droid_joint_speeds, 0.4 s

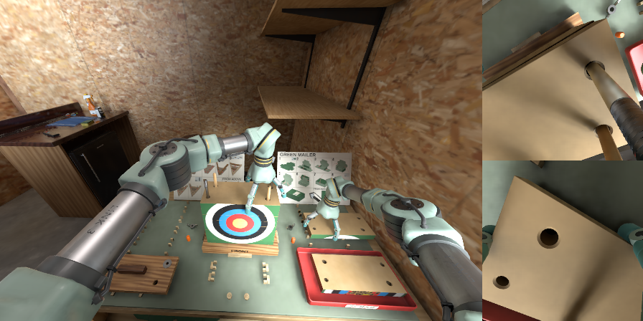R joints 79 30 -114 41 -94 74 -102, 621 -361 47, 0 0 -100, 2 -100 0, 132, tips 0 -76 147, 65 33 148, -65 33 148. L joints 96 -1 -94 60 -118 108 -63, 571 -51 277, 1 1 -100, 0 -100 -1, 142, tips 0 91 141, 79 -46 141, -79 -45 142. Torso joints 496. Base. Camera 118 2 714, 85 3 -53, 4 -100 0

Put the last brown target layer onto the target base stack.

[0.35, 0.19, -0.08, 0.51, -0.11, 0.16, 0.23, 0.18, 0.000, -0.002, 0.000, -0.005, 0.006, -0.002, 0.001, 0.008, 0.001, 0.21, -0.01, 0.01, -0.04, 0.10, 0.16, -0.11, 0.00, 0.000, 0.000, 0.000, 0.000, 0.000, 0.000, 0.000, 0.000, 0.000, 0.000, 0.000, 0.000, 0.000]
